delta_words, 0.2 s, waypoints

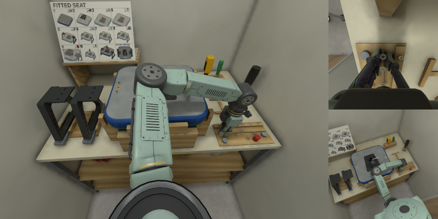R 304 579 390, 0 100 0, -6 0 100, 16. Base. Head -4 47. Camera 1328, 0 73 68, 100 0 0

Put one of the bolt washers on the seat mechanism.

R up 3 close 3 B500500500
